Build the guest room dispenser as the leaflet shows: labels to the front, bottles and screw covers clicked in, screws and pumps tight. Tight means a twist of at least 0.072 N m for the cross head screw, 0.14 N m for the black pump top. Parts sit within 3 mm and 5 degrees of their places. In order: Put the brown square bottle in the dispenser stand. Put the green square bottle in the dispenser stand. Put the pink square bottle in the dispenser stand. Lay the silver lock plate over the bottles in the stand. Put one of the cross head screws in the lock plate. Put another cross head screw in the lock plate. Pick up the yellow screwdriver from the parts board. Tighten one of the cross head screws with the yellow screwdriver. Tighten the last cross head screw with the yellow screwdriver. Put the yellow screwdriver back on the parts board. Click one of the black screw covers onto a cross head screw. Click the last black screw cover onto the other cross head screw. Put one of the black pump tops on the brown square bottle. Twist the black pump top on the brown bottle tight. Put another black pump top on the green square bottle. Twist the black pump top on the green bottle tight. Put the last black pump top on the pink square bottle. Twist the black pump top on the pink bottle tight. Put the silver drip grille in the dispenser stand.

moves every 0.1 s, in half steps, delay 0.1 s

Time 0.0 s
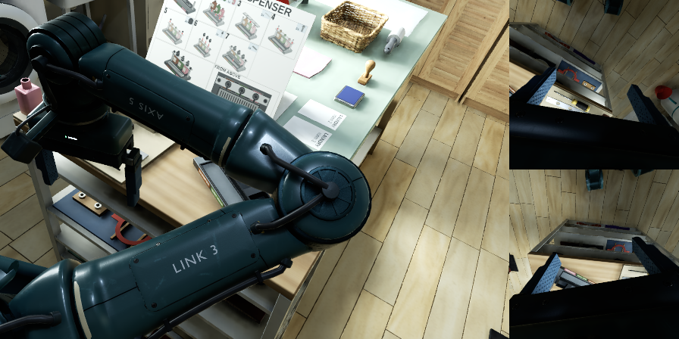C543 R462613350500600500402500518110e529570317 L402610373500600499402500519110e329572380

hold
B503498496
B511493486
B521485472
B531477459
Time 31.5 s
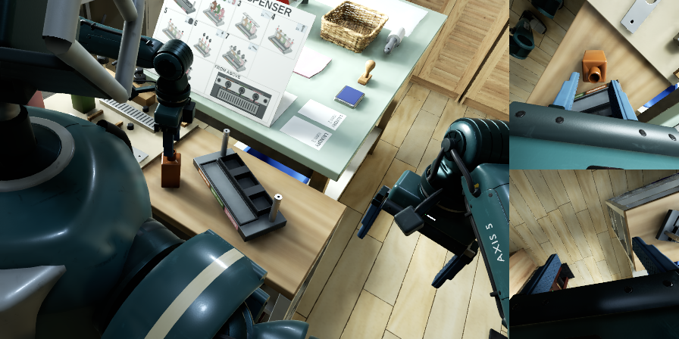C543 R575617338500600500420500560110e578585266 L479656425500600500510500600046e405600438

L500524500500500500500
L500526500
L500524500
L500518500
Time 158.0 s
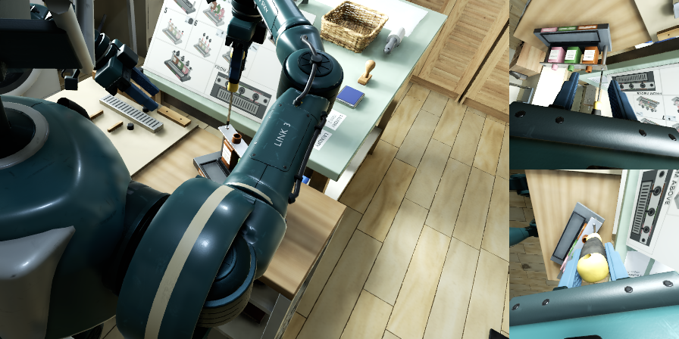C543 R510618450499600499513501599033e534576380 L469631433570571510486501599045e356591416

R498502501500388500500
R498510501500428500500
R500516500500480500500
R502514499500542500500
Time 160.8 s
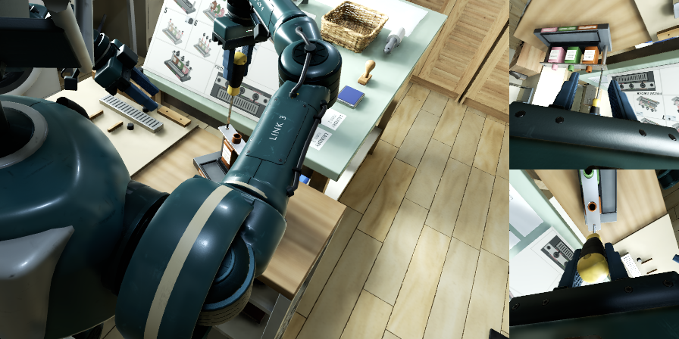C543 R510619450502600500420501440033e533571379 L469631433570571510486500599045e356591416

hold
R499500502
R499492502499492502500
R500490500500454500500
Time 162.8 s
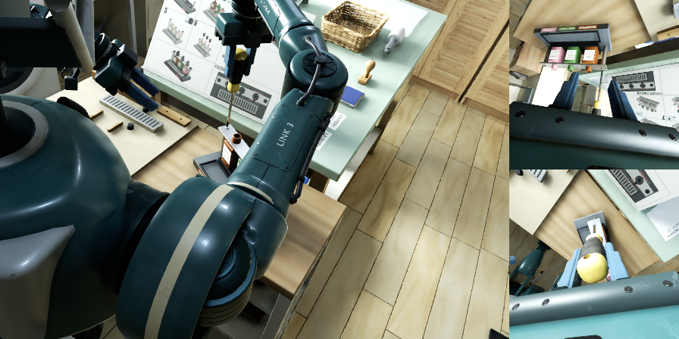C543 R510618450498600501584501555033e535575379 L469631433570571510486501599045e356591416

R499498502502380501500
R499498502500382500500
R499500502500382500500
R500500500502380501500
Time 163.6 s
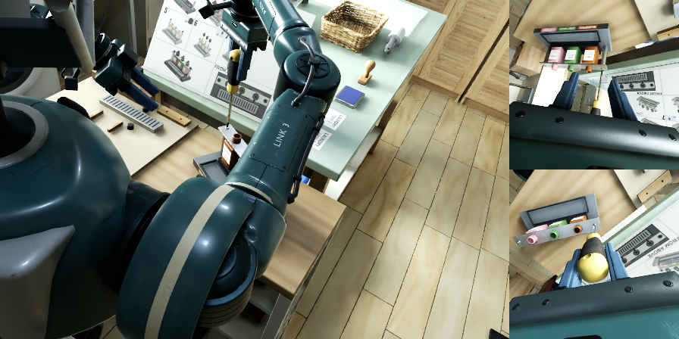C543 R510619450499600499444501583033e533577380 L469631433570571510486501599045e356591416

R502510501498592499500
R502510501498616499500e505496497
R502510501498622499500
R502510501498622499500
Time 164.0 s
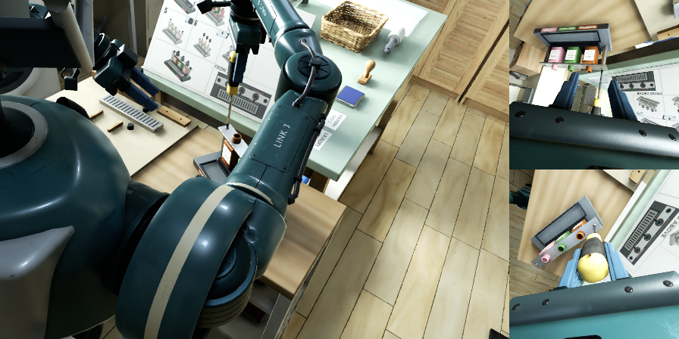C543 R510620450499600499491501600033e534577380 L469631433570571510486500599045e356591416

R502510501498622499500
R501510498498622499500
R501510498498622499500
R500510500498622499500
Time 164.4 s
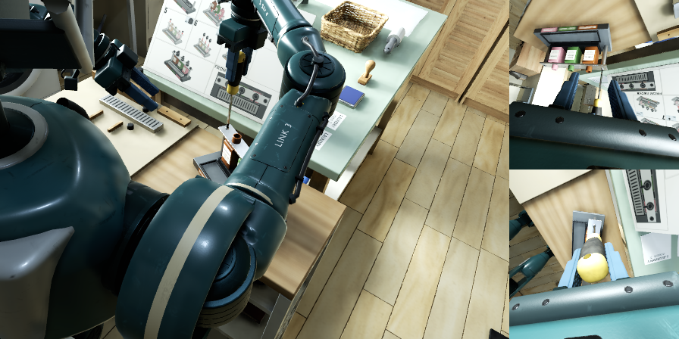C543 R510620450499600500569501572033e535576379 L469631433570571510486500599045e356591416

R500510500498622499500
R498510499498622499500
R500510500498622499500
R500510500498622501500
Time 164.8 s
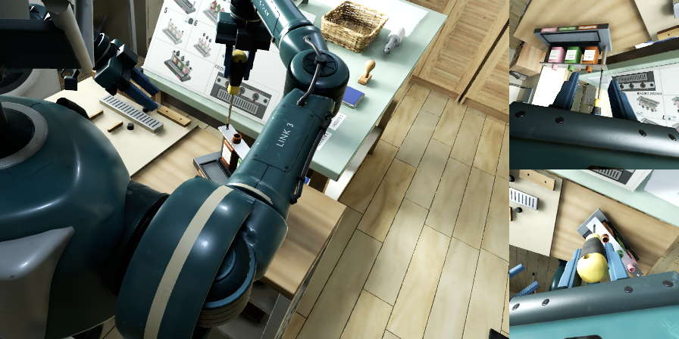C543 R510620449500600502600500495033e536575378 L469631433570571510486500599045e356591416

R498512499498622501500
R498512499498620499500
R498512501498622499500
R498512501498622499500
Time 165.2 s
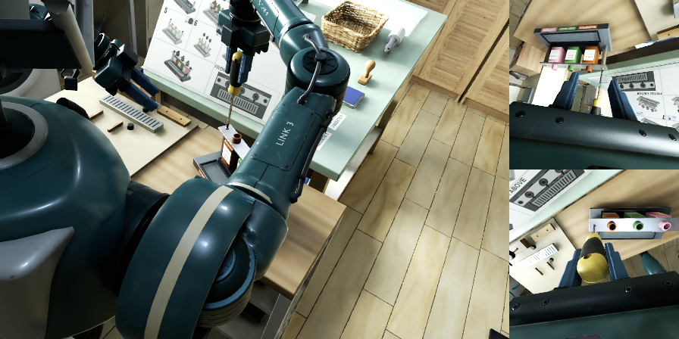C543 R510620449501600502562501421033e536574378 L469631433570571510486500599045e356591416

R498512501498622499500
R498512501498620499500
R499512504499622502500
R499512504499622502500
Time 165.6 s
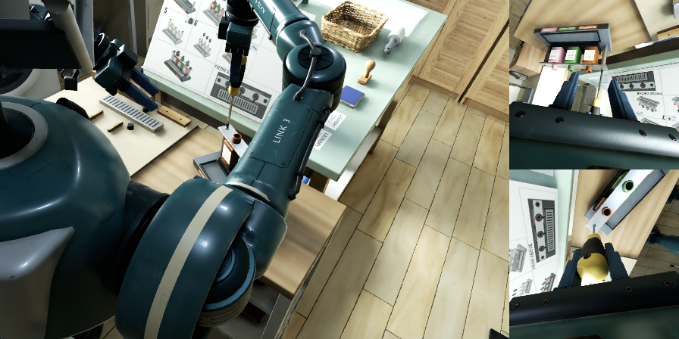C543 R510620449502600501481501402033e534573379 L469631433570571510486500599045e356591416

R499510504499614502500
R499502502500574500500
R499492502499524502500
R500490500499460502500
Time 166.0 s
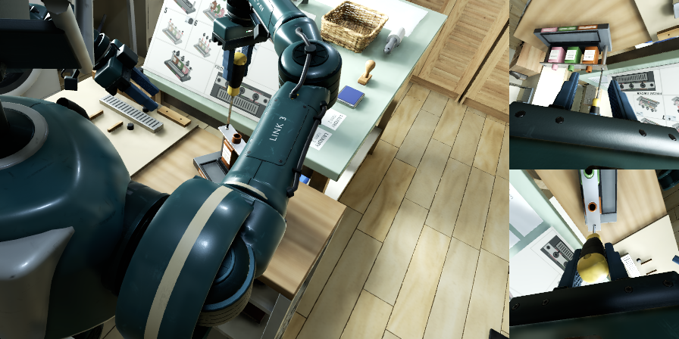C543 R510620450502600500421502439033e533572379 L469631433570571510486501599045e356591416

R500492500502410501500
R501498498502386501500
R502500499502382501500
R502500499502382501500
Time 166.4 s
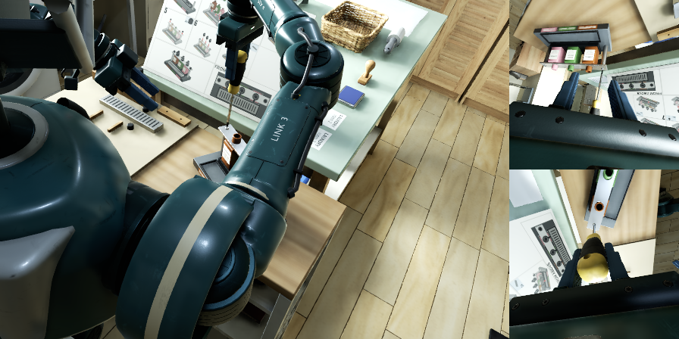C543 R510618450501600500460501408033e534572379 L469631433570571510486501599045e356591416

R500500500502380501500
R500500500502380501500
R502500501502382501500
R502500499502380501500
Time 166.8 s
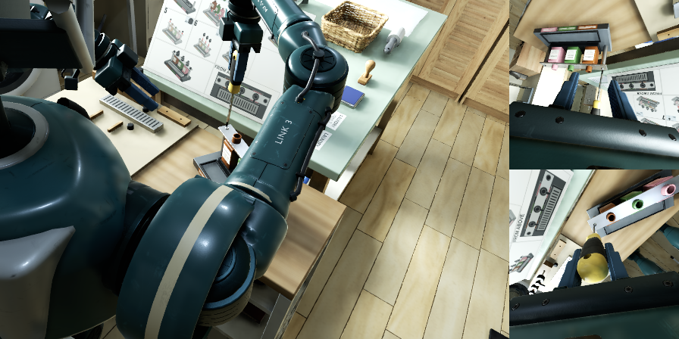C543 R510618450500600502543501410033e535573378 L469631433570571510486501599045e356591416

R502500501502380501500
R502500501502382499500
R502500501502382499500
R500498500502380501500
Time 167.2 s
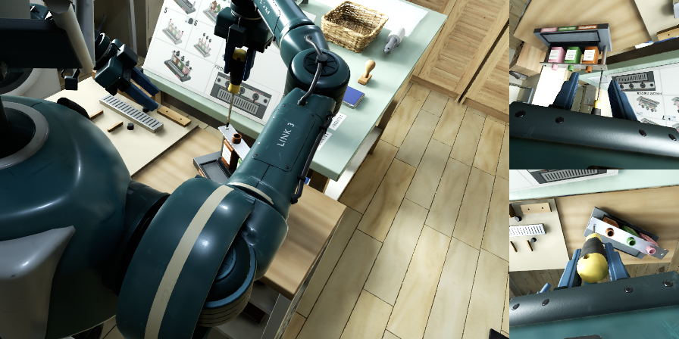C543 R510619450499600502599501483033e536575378 L469631433570571510486501599045e356591416

R499500502500382500500
R499500502500380500500
R499500502502380501500
R499500502502380501500
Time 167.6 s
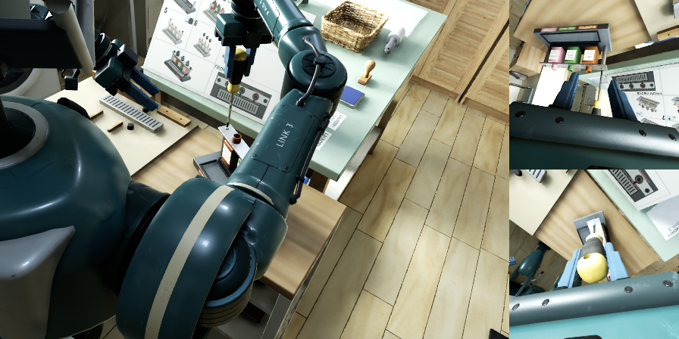C543 R510619450499600500584501554033e535576379 L469631433570571510486501599045e356591416

R499500502502380501500
R499500502502380501500
R500498500502380501500
R500498500500380500500
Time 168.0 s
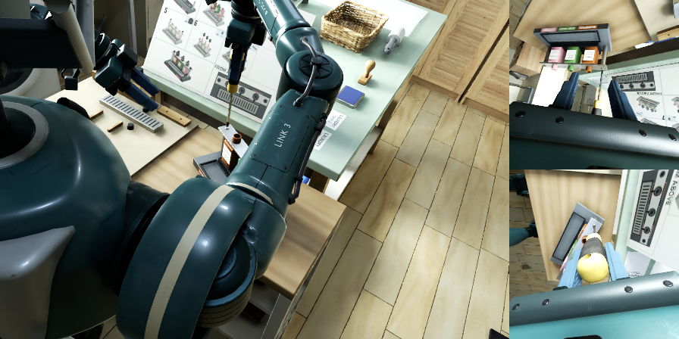C543 R510619450499600500513501599033e534576380 L469631434570571510486501599045e356591416

R498500499500388500500
R498500499500428500500
R500500500500470500500
hold
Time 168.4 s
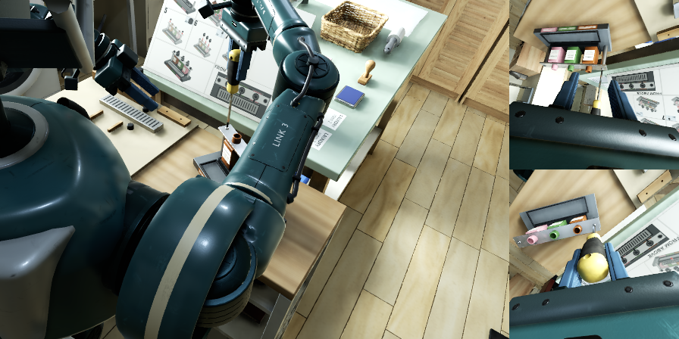C543 R510619450500600498444501583033e533577380 L469631434570571510486501599045e356591416

hold
R500510500
R500516500500508500500
R502514501500548500500
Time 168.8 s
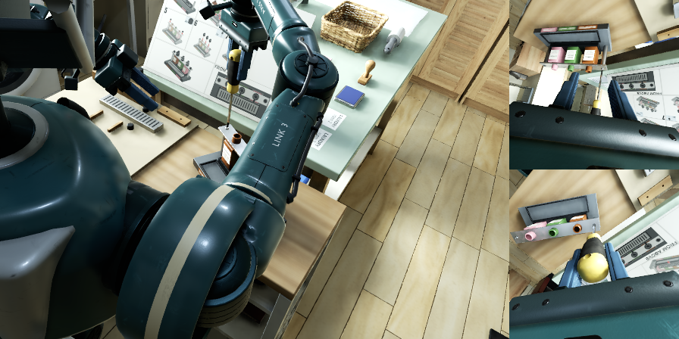C543 R510620450500600498442501582033e533577380 L469631433570571510486501599045e356591416

R502510501500592500500e509496496
R502510501498614499500
R502510501498618499500
R502510501498620499500
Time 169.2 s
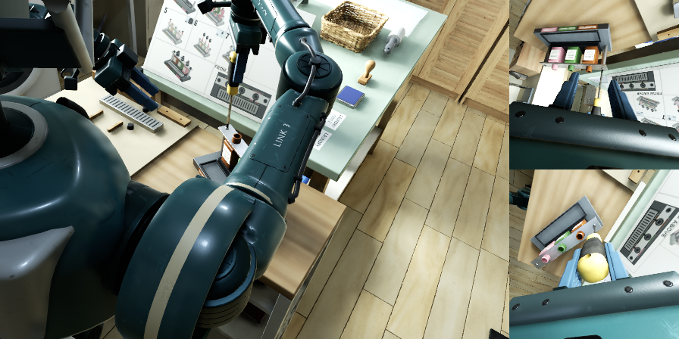C543 R510620450499600499491501600033e534576380 L469631433570571510486500599045e356591416

R501510498498620499500
R501510498498622499500
R500510500498622499500
R500510500498622499500
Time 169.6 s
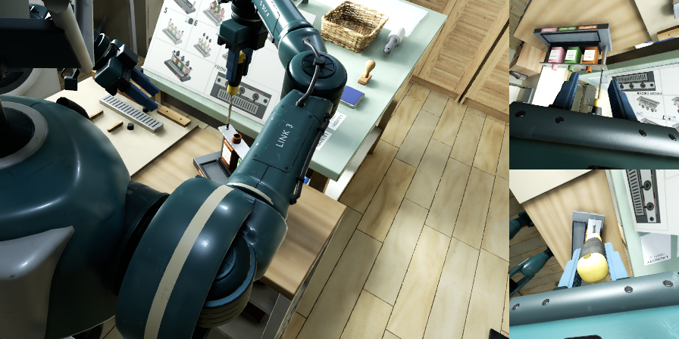C543 R510620450498600501569501572033e535576379 L469631433570571510486500599045e356591416

R498510499498622499500
R498510499498622499500
R498510499498620501500
R498510499498620501500
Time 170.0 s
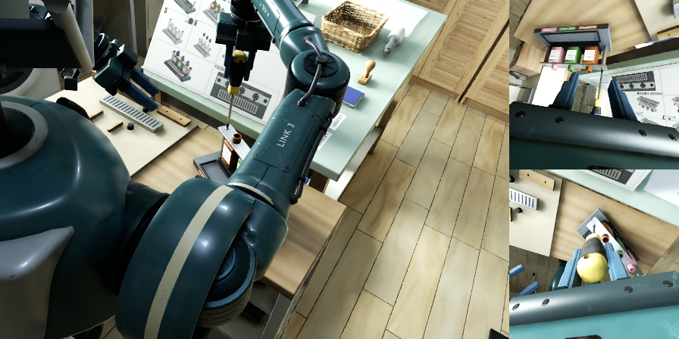C543 R510620449499600502600501494033e536575378 L469631433570571510486500599045e356591416

R498510501498622499500
R498510501498622499500
R498510501498622499500
R498510501500622500500
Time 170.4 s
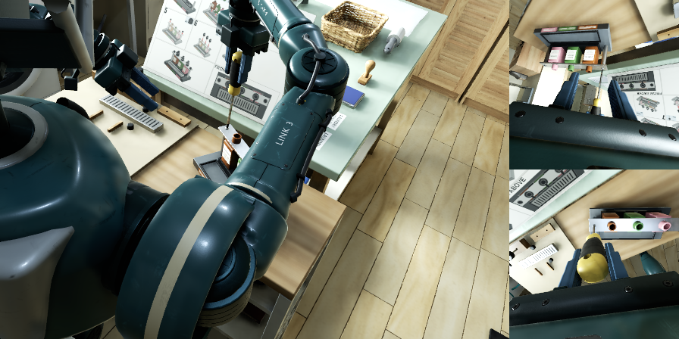C543 R510620449501600501562501421033e535574378 L469631433570571510486500599045e356591416

R499510502500620500500
R499510504500620500500
R499510504498622499500
R499510504498622499500
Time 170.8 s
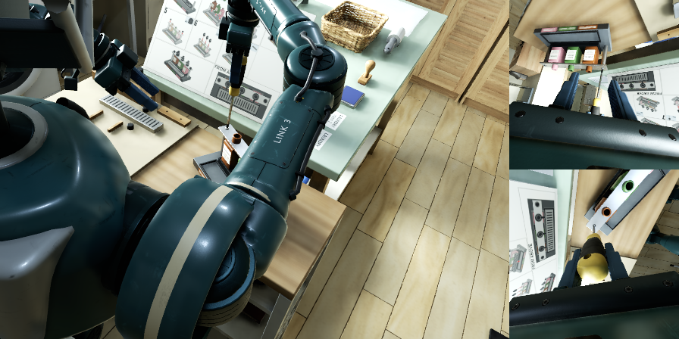C543 R510620449502600501481501402033e534573378 L469631433570571510486500599045e356591416

R499508502500612500500
R499500502500572500500
R499492502500522500500
R499490502502460501500
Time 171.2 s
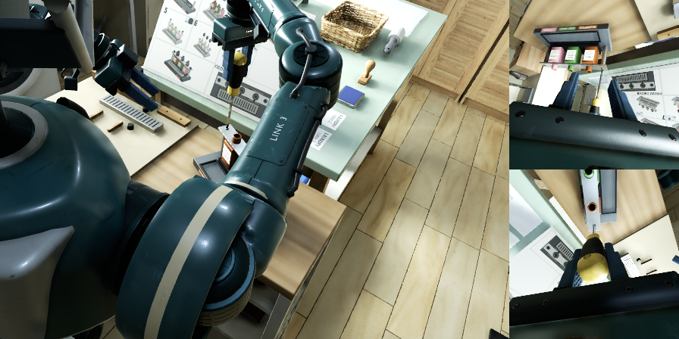C543 R510620450502600500420501440033e533572379 L469631433570571510486500599045e356591416

R500490500502410501500
R502496499502386501500
R502500499502382501500
R501500498502380501500
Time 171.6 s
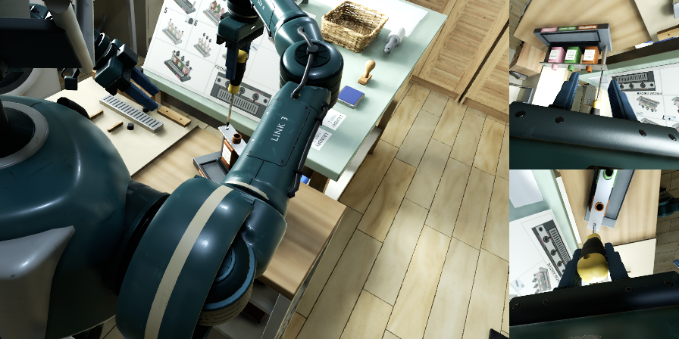C543 R510618450502600501459501409033e534572379 L469631433570571510486501599045e356591416

R501500498500380500500
R500500500500380500500
R502500501502380501500
R502500501502380501500
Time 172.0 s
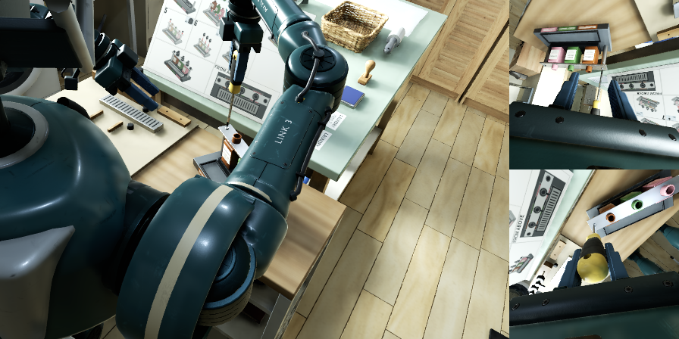C543 R510618450501600501542501409033e535573378 L469631433570571510486501599045e356591416

R502500501502380501500
R500500500502380501500
R502500501502382501500
R502500501502380501500
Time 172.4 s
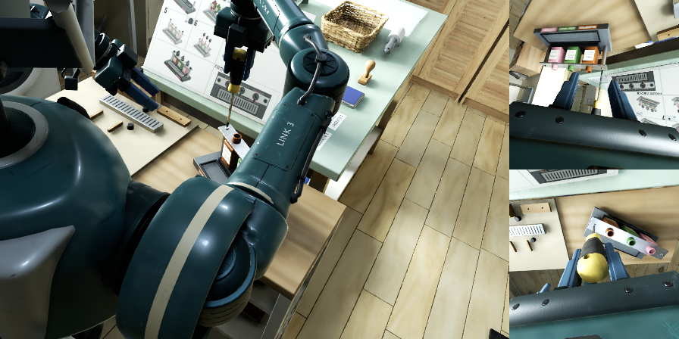C543 R510619450499600501596501473033e536575378 L469631433570571510486501599045e356591416

R502500501502382501500
R499500502502380501500
R499498502502380501500
R498500501502380501500
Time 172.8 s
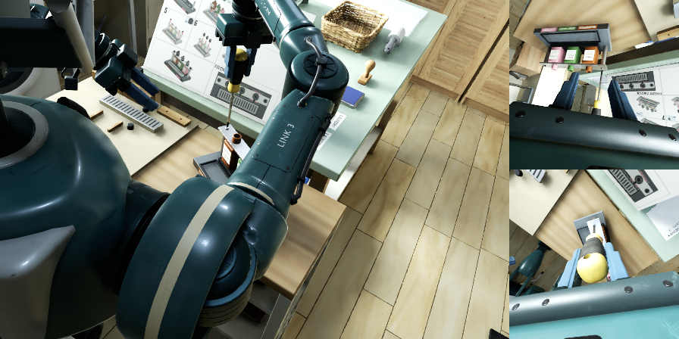C543 R511619450498600501584501554033e535576379 L469631433570571510486501599045e356591416

R499500502502382501500
R499500502502380501500
R500498500502378499500
R498500499501380498500
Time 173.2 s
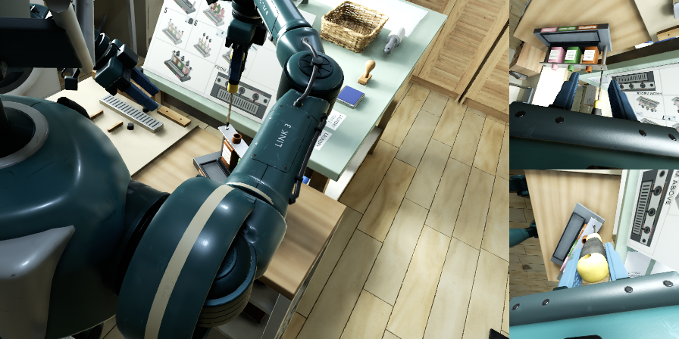C543 R510619450498600499513501599033e534576380 L469631433570571510486501599045e356591416

R498502499500388500500
R500510500500430500500
R500518500500480500500
R500514500500542500500
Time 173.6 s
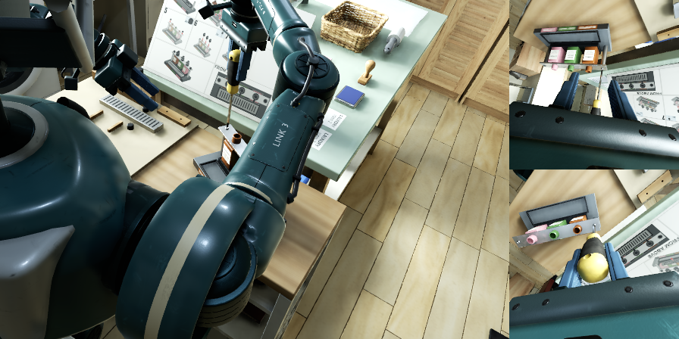C543 R510619450500600498444501583033e533577380 L469631434570571510486501599045e356591416

R502510501498590499500
R502510501498616499500
R502510501498622499500e508494494
R500510500498620499500
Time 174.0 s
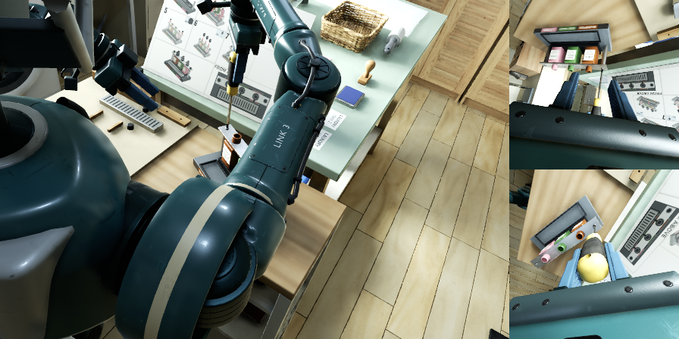C543 R510620450499600499491501600033e534577380 L469631433570571510486500599045e356591416

R500510500498622499500
R500510500498622499500
R501510498500622500500
R500510500500622500500
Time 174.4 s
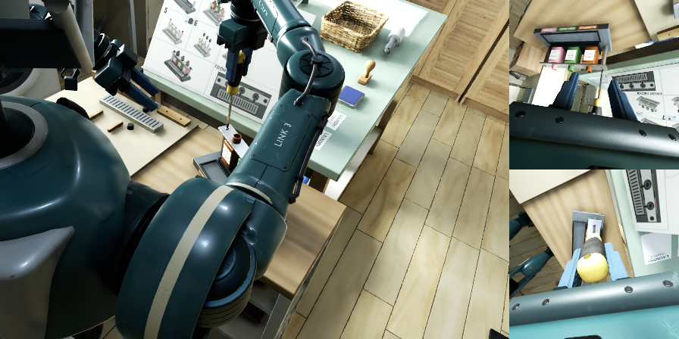C543 R510620450499600500569501572033e535576379 L469631433570571510486500599045e356591416

R500510500498622499500
R499510502498622499500
R498510499498622499500
R498510499500622500500
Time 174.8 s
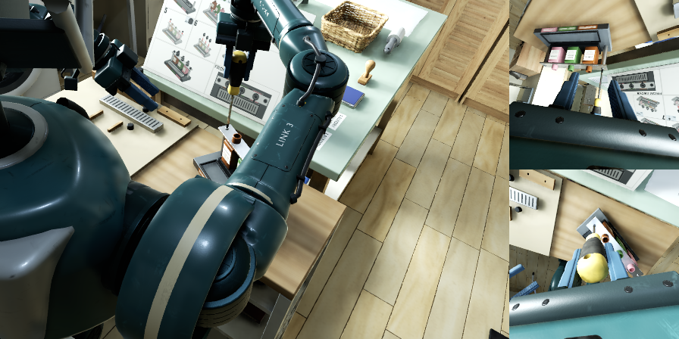C543 R510620449499600501600501495033e536575379 L469631433570571510486500599045e356591416

R498510501500620500500
R499510502498622499500
R499510502498622501500
R499510502500624500500
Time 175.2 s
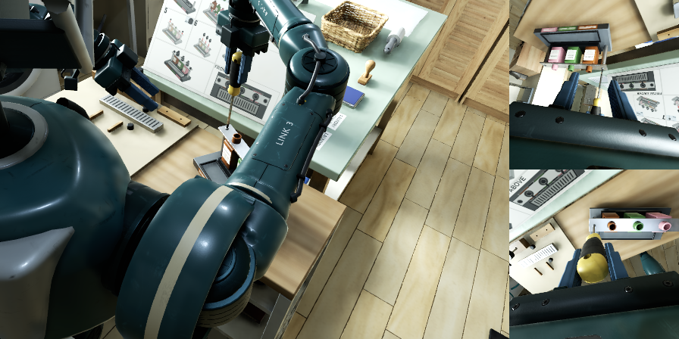C543 R510620449501600501562501422033e535574378 L469631433570571510486500599045e356591416

R498510501500622500500
R497510503498622499500
R499510504498622499500
R499510504498622499500
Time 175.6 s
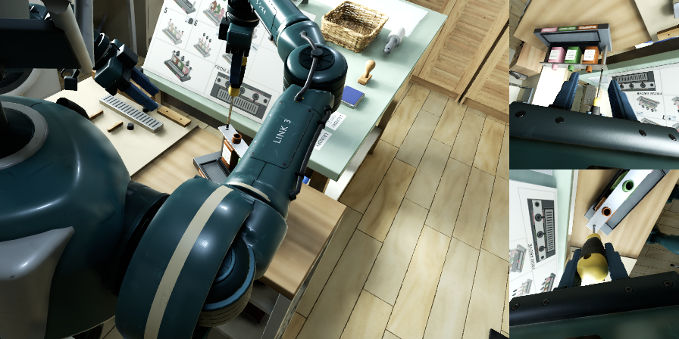C543 R510620449502600501481501402033e534573379 L469631433570571510486500599045e356591416

R499510502500614500500
R499510502500574500500
R501510502500530500500
hold
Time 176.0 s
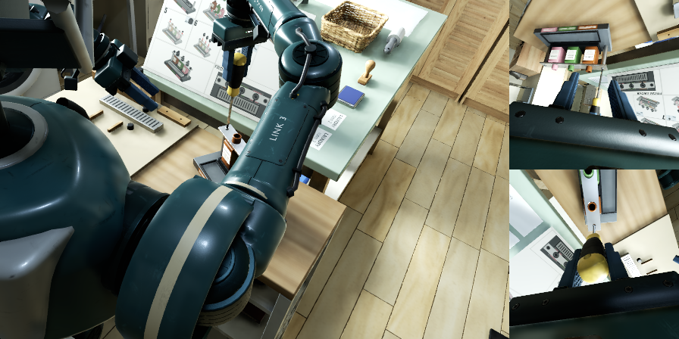C543 R510620450502600500420502440033e533572379 L469631433570571510486500599045e356591416

hold
R499500502
R499492502500494500500
R500490500502454501500
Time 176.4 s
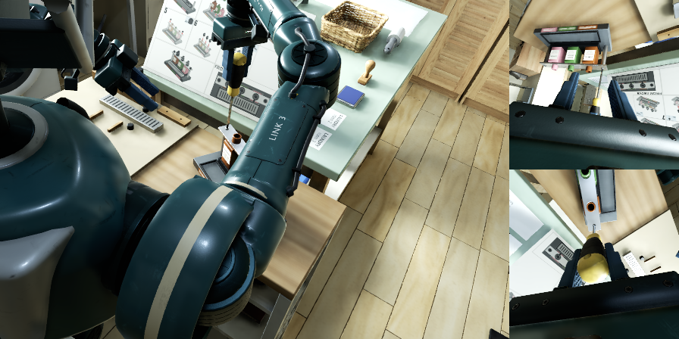C543 R510620450502600499419501441033e533572379 L469631433570571510486501599045e356591416

R501492498502410501500
R501498498502384501500
R500500500500380500500
R502500501502380501500
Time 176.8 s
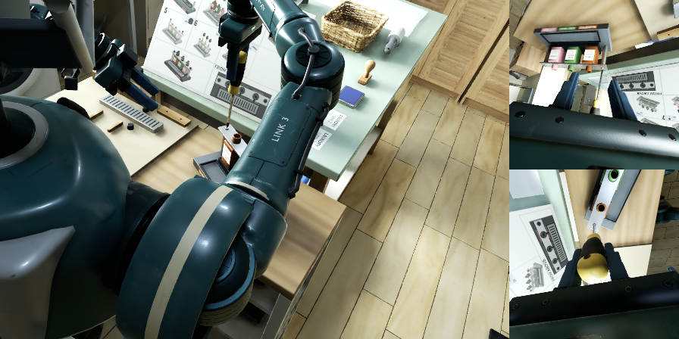C543 R510619450502600501480501402033e534572379 L469631434570571510486501599045e356591416

R502500499502382501500
R502500499502380501500
R500500500500380500500
R500500500500382500500
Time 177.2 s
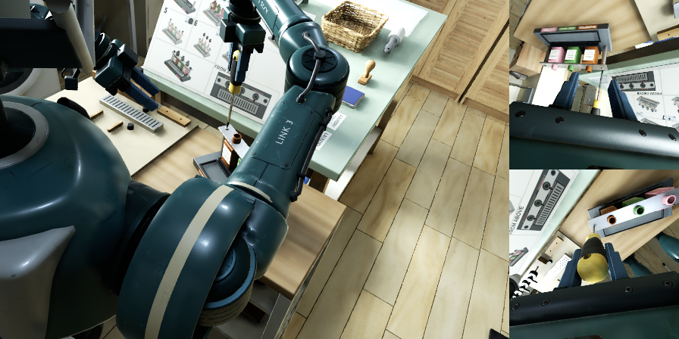C543 R510619450500600502561501421033e535574378 L469631433570571510486501599045e356591416

R500500500502382501500
R502498501502380501500
R502500501502380501500
R502500501502380501500
